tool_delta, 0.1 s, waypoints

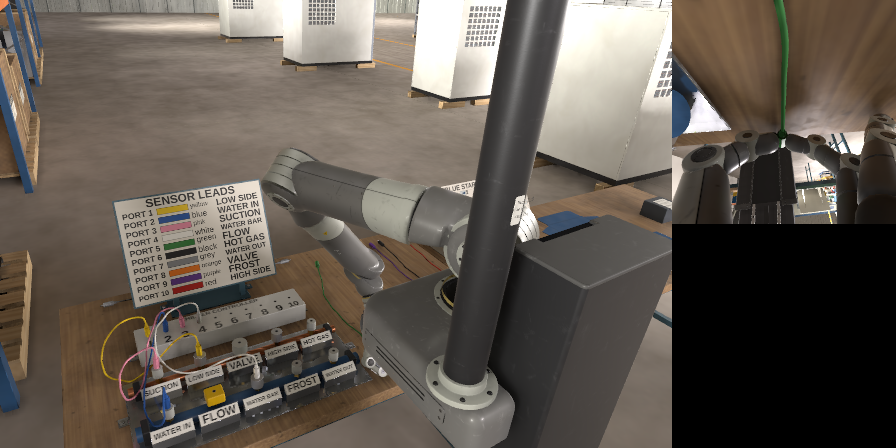R 184 883 921, 33 83 -46, 90 -12 43, 6, tips 0 -18 158, 30 114 166, 0 12 160, -30 113 167. Base. Camera 898, 1 45 89, 100 -3 0

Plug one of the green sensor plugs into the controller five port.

R490502484500500500494t500507497i500500500m500488494r500500500 B500500500
